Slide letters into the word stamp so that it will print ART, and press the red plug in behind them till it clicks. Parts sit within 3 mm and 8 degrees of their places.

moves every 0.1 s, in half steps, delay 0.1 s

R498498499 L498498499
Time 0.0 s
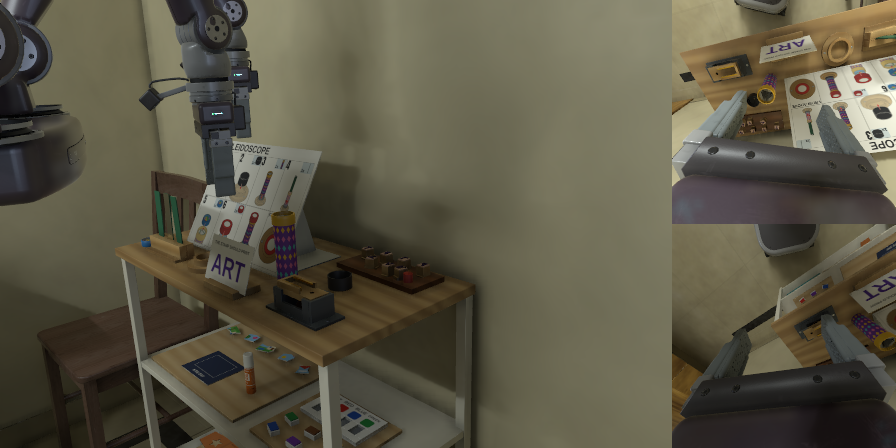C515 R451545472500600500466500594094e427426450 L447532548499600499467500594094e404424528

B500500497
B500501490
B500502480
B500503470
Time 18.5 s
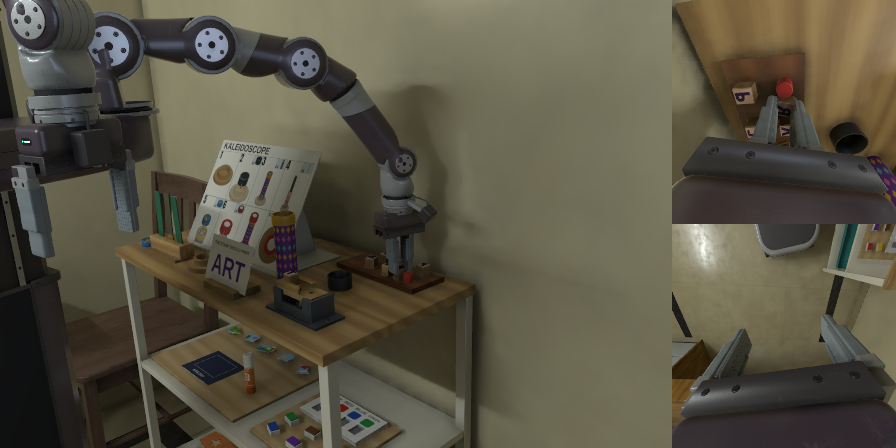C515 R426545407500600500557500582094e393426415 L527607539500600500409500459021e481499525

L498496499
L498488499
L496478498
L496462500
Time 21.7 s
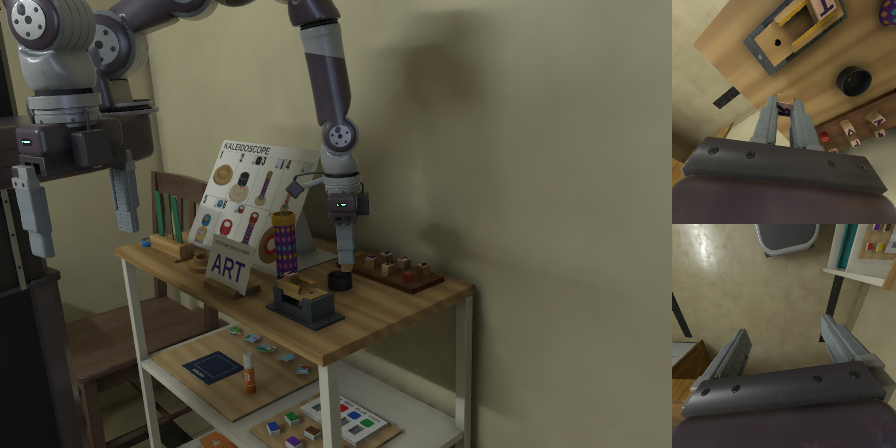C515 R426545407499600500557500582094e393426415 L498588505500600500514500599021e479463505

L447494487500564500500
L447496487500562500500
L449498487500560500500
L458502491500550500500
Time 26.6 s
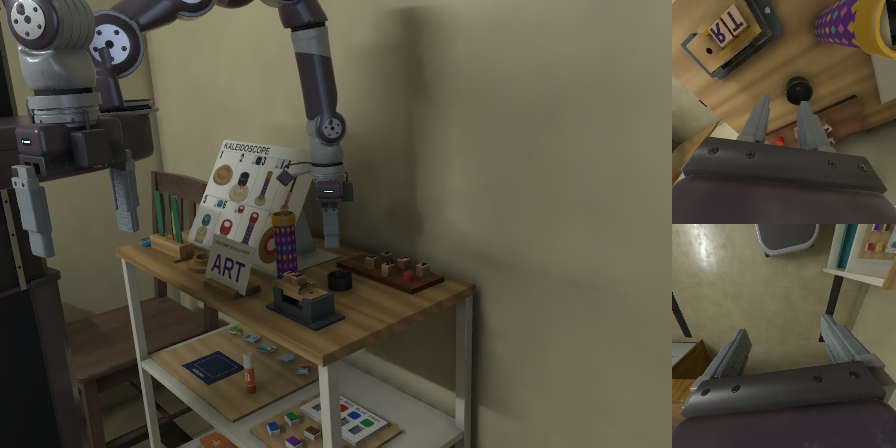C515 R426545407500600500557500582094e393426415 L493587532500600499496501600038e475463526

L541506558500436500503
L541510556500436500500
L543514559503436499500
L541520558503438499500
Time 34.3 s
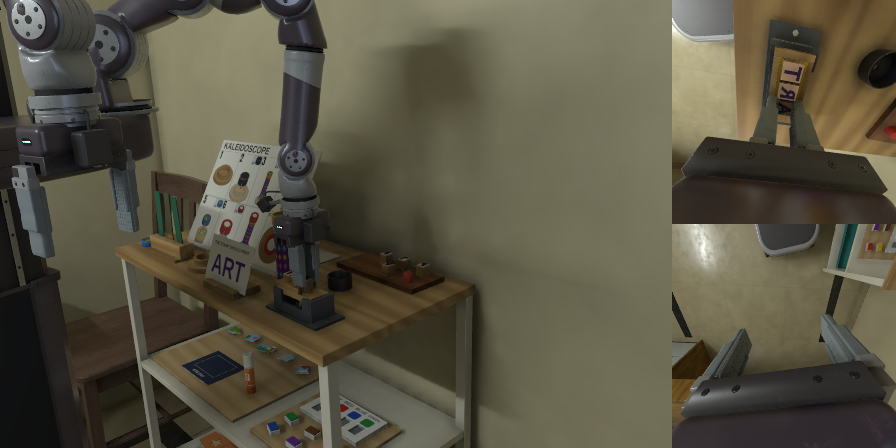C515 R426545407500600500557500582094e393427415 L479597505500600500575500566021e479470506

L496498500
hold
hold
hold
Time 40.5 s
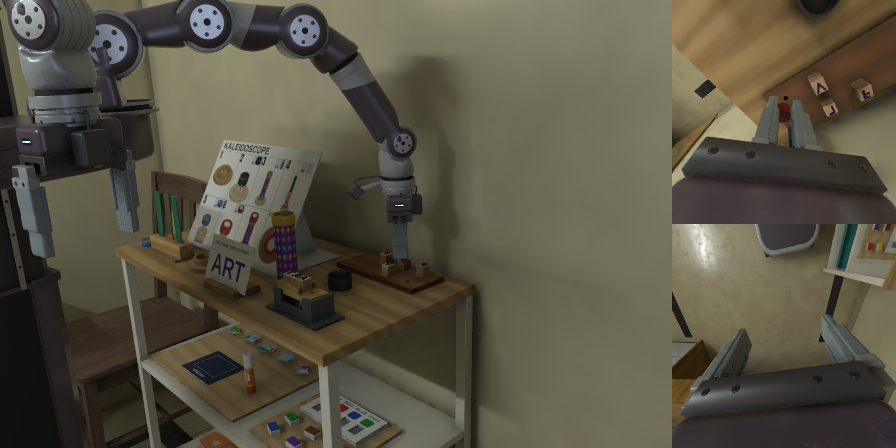C515 R426545407499600500557500582094e392427415 L525595532501600500501500600018e482484521

L457474469497434501500
L457478469498436499500
L457480469500436500500
L457484469499436502500
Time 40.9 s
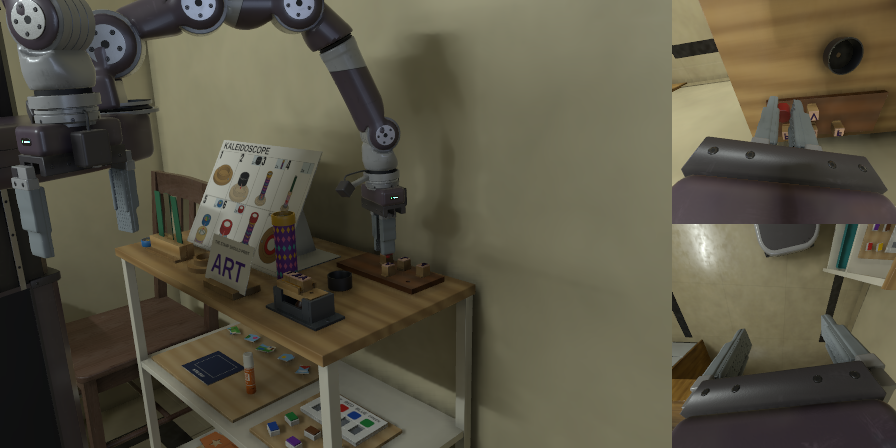C515 R426545407499600500557500582094e392427415 L517590525501600500456500590018e480474518

L457488467497436501500
L457492467498436499500
L459494470500436500500
L457496469500436500500
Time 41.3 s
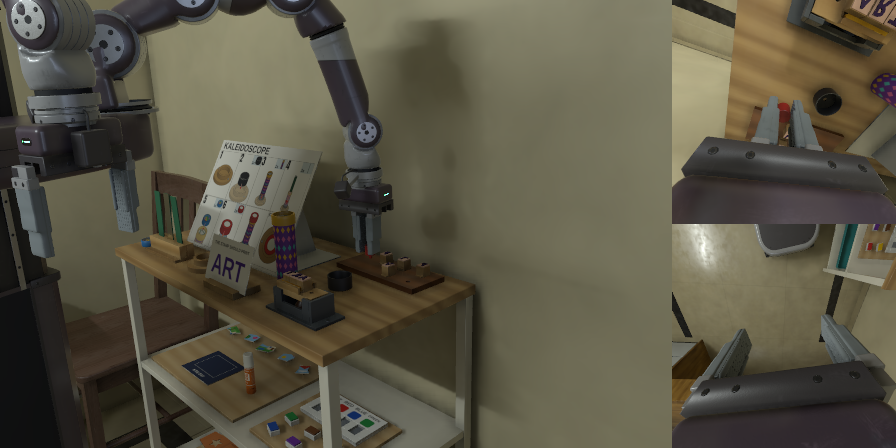C515 R426545407499600500557500582094e393427415 L508588519500600500420500560018e479467514

L459496470498436499500
L459496468498436499500
L457496467497434501500
L457494469500434500500
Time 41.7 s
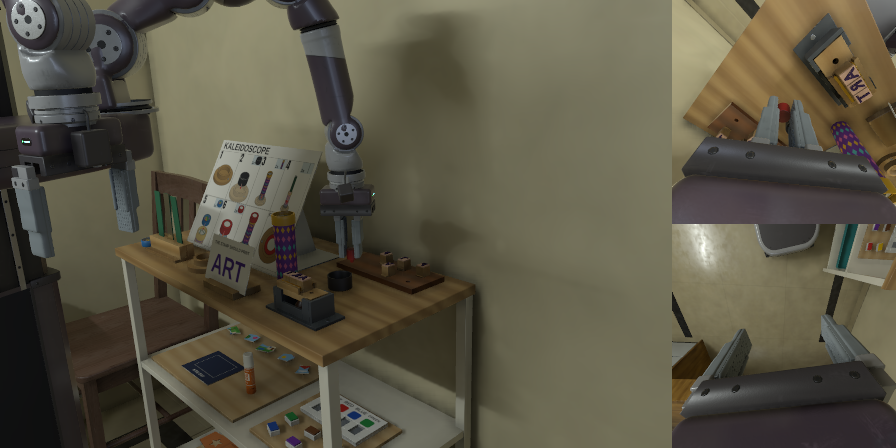C515 R426545407499600500557500582094e393427415 L501588513500600500403500522018e478464510

L457492469500436500500
L457492467498436499500
L459492468498436499500
L458498471499438502500
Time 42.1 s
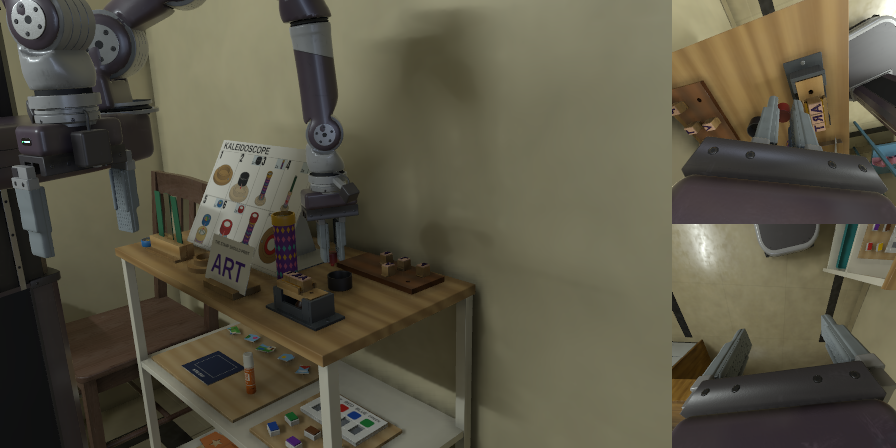C515 R426545407499600500557500582094e393427415 L491587505500600500405500470018e476461505

L465506475499446502500
L475528483500462500500
Re502500501 L484542491500482500500e491544490
Re504500502 L493538497500494500500e491540496
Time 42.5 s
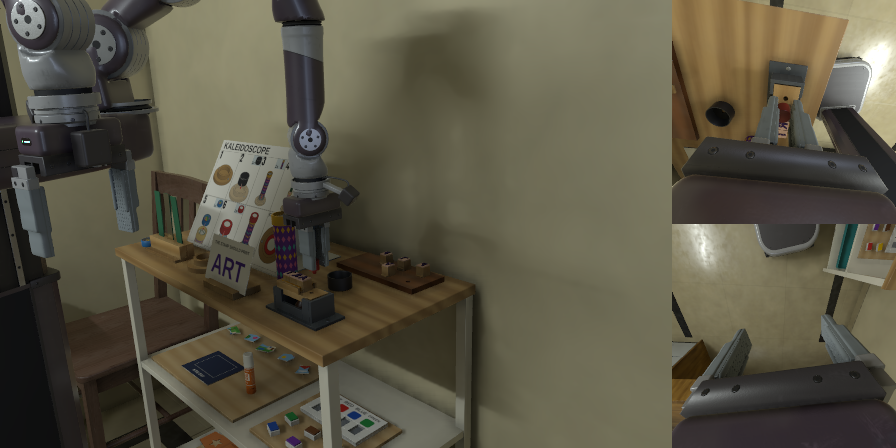C515 R426545407500600500557500582094e393427415 L484589500500600500423500436018e476463501

Re504500500 L498524499e494526498
hold
hold
L498498499
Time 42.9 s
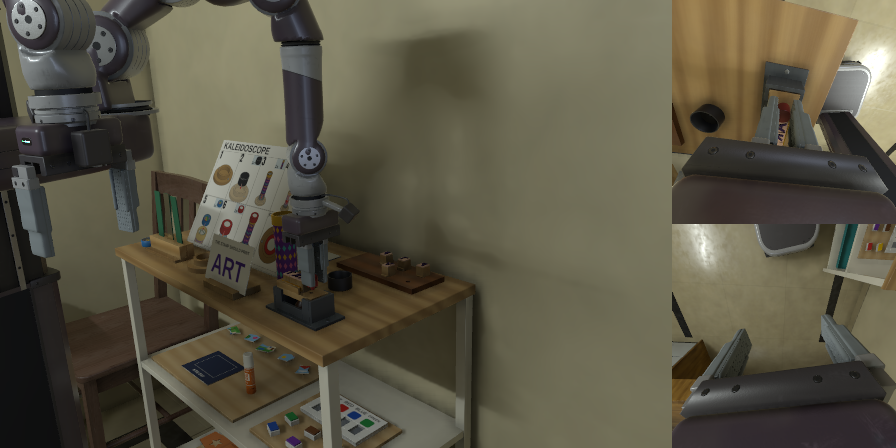C515 R426545407499600500557500582094e393426415 L483596500499600500425499434018e475469500

hold
hold
L495500502
L491504505
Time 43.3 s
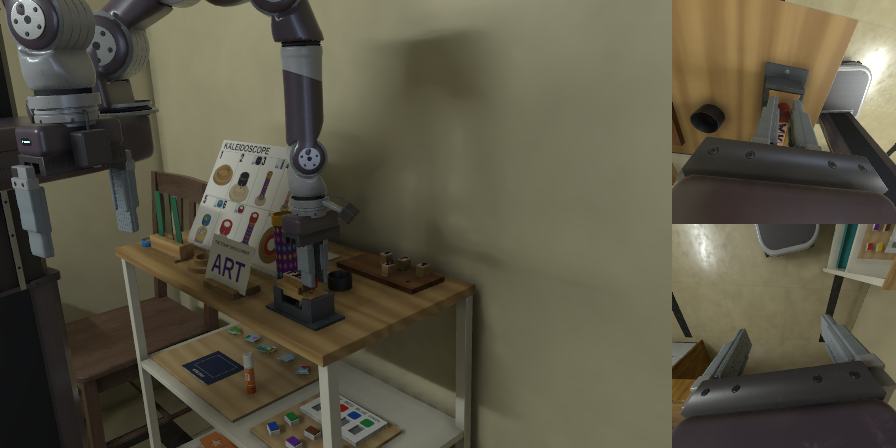C515 R426545407499600500557500582094e393426415 L484596500499600500425500434018e475469500

L491504505
L494502504
L496504500
L498506499
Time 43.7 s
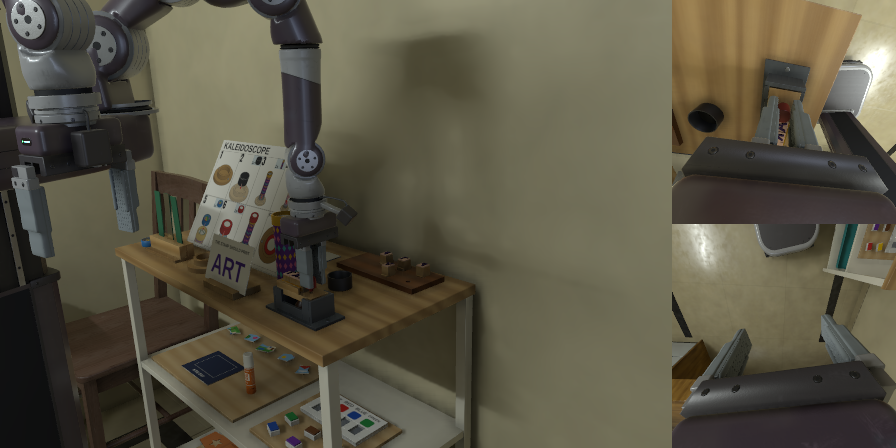C515 R426545407500600500557500582094e393426415 L482597501499600500425500434018e475470501

L498506499
L498506499
L497510501
L496516500
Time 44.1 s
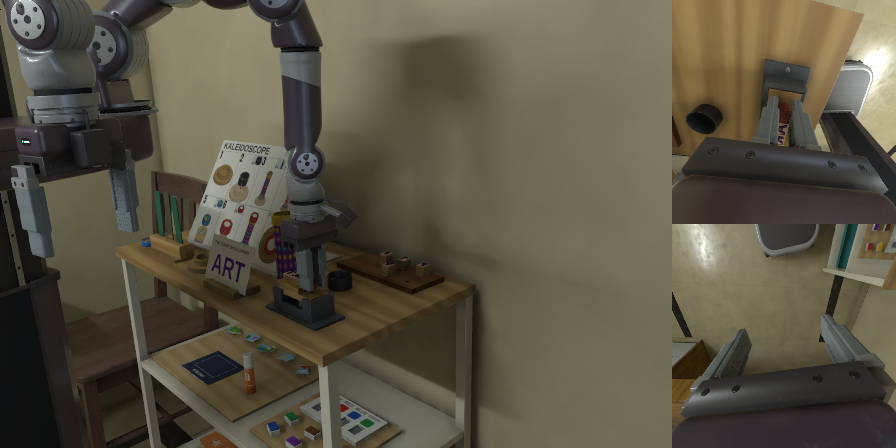C515 R426545407500600500557500582094e393426415 L483598501500600500425500434018e475471501

L496518498
L496522498
L496522498
L496524500
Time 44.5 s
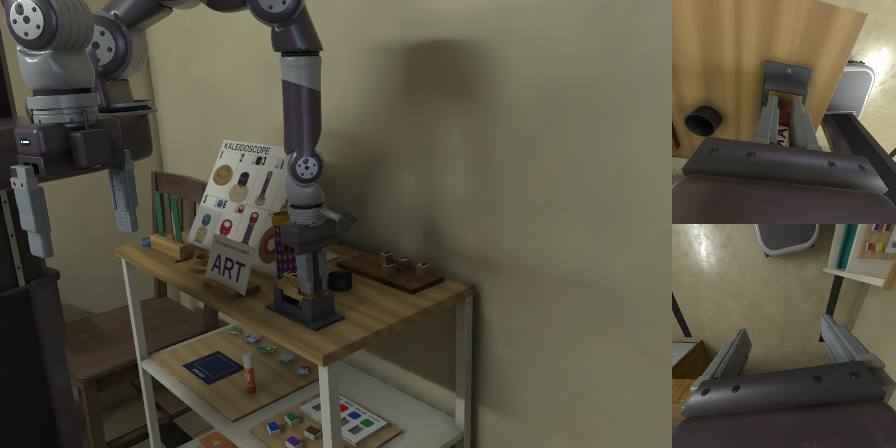C515 R426545407500600500557500582094e393426415 L483600501500600500425500434019e475473501

hold
hold
L496512500
L496506500500500500500
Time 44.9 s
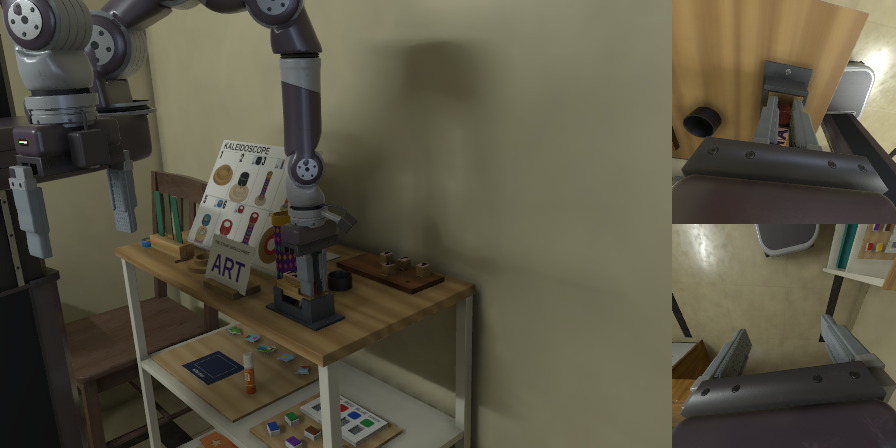C515 R426545407500600500557500582094e393426415 L483600501500600500425500434019e475474501

L496500498
L496494498
L496490498
L496486500
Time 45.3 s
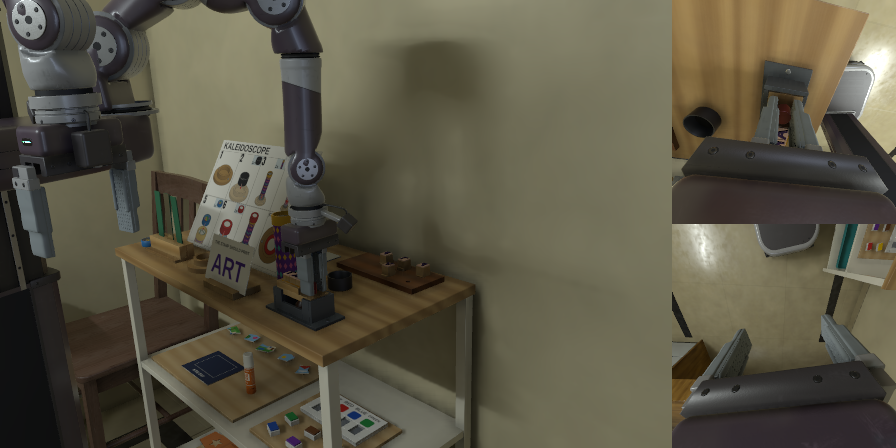C515 R426545407499600500557500582094e393426415 L483600501500600500425500434019e475474501

hold
hold
hold
hold
hold
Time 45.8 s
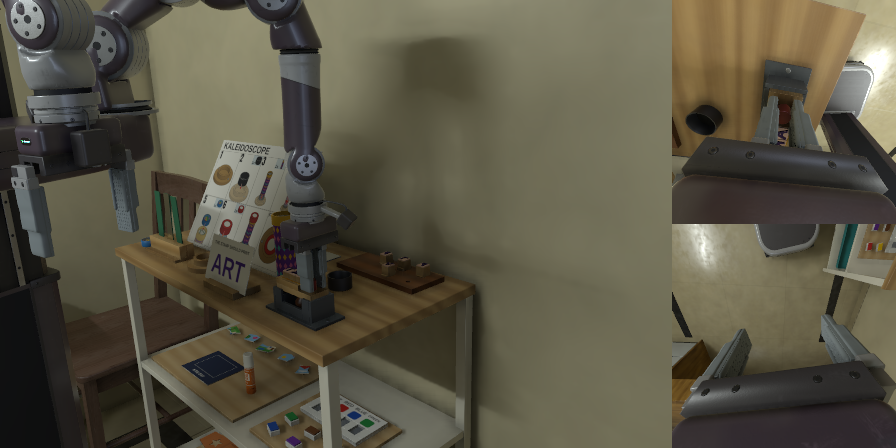C515 R426545407499600500557500582094e393426415 L483599501500600500425500434019e474472501

hold
L494498500
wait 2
L494504500
L494508500
L494508500
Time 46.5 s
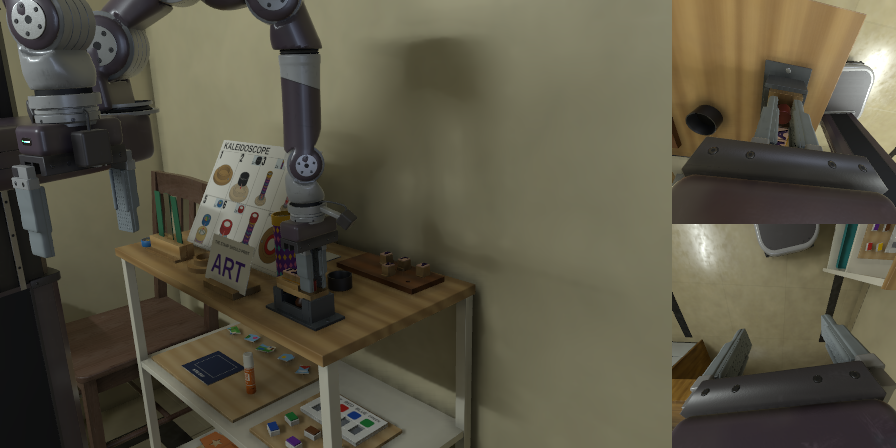C515 R426545407499600500557500582094e393426415 L483599501500600500425500434019e474472501

L494506500499500502513
hold
hold
hold
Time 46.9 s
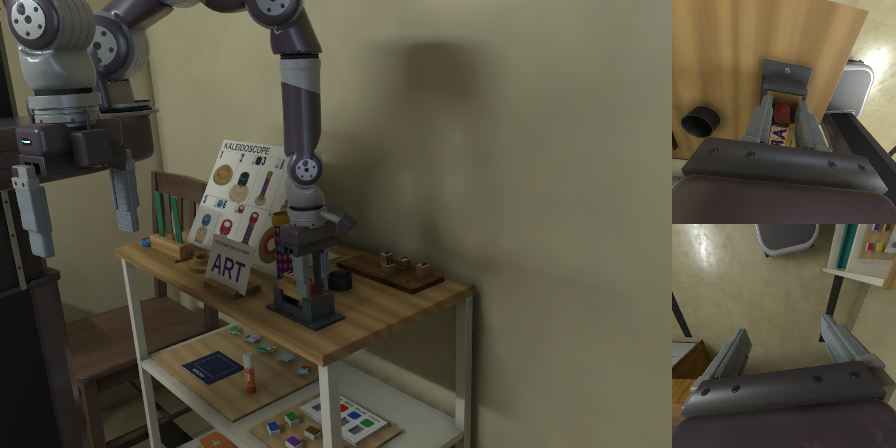C515 R426545407500600500557500582094e393426415 L482601501499600500425500434032e474474501

L498496499501500498506
L498484499
L498466499500500500513
L494442500
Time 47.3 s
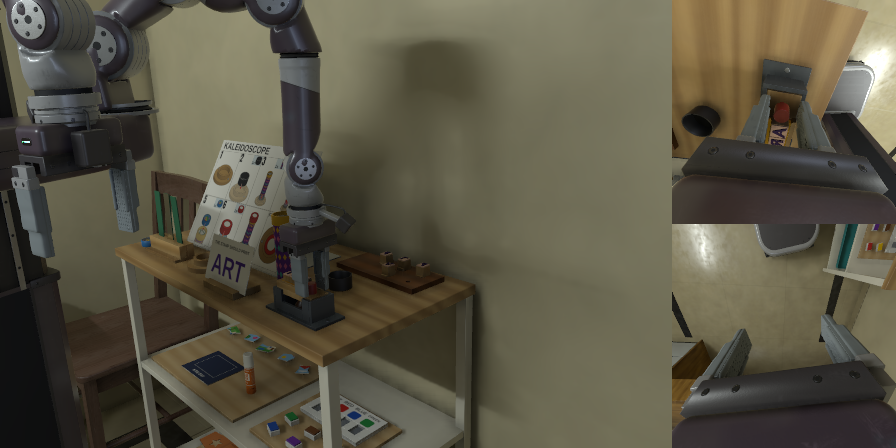C515 R426545407499600500557500582094e393426415 L482599501500600500425500434038e474473501

L488424497500500500507
L484426496
L486438496
L488456497
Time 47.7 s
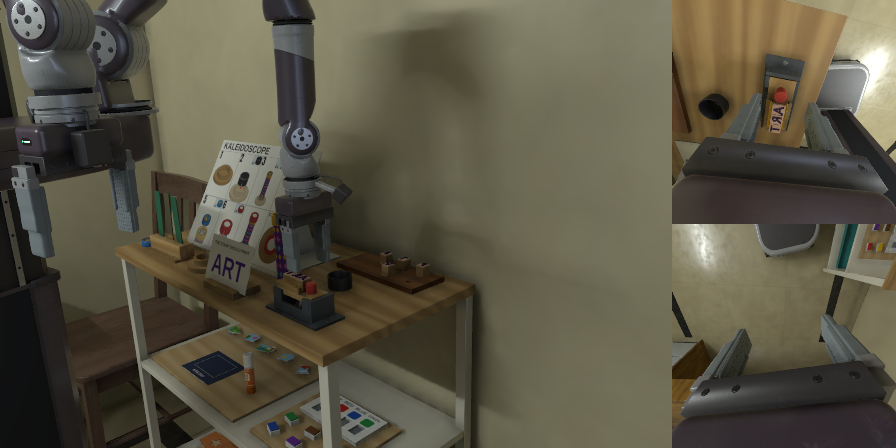C515 R426545407499600500557500582094e393426415 L481586500500600500425500434058e472459501

L492474499
L494488500
L496496500500500500503
hold
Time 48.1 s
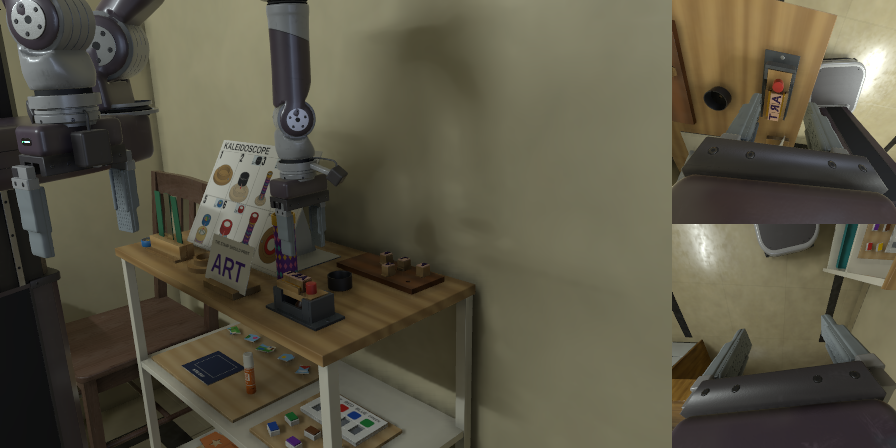C515 R426545407499600500557500582094e393426415 L479579500500600500425500434058e471453500

hold
hold
hold
hold
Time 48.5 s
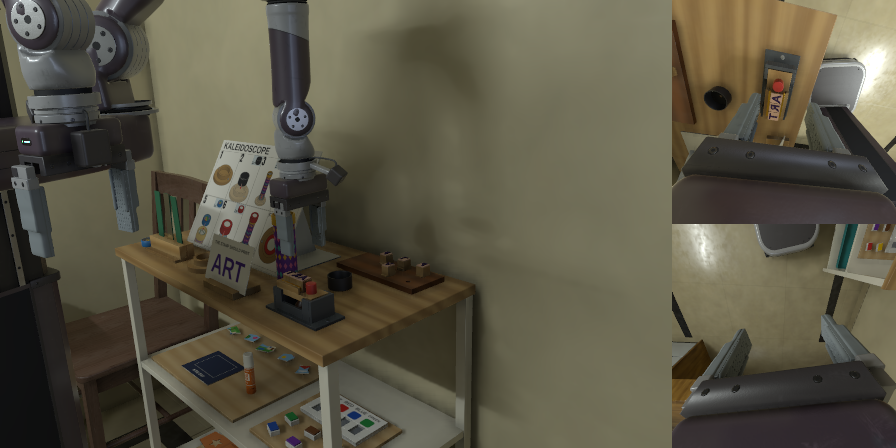C515 R426545407500600500557500582094e393426415 L479579500500600500425500434061e471453500

hold
hold
hold
hold
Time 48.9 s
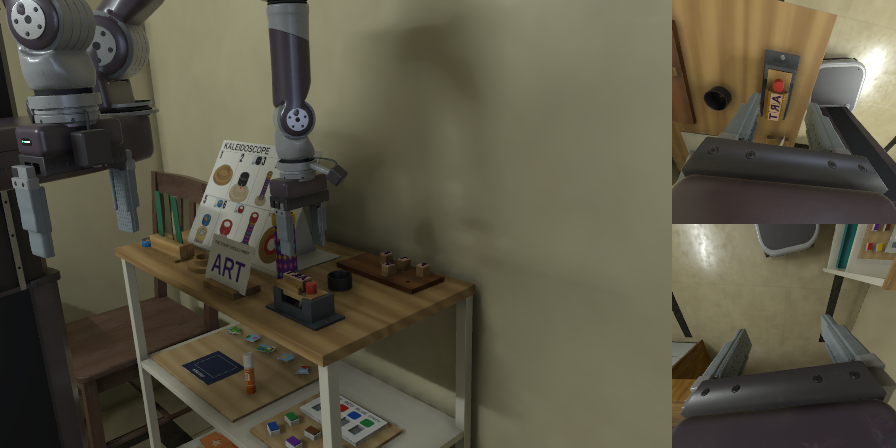C515 R426545407500600500557500582094e393426415 L479580500500600500425500434061e471453500

done
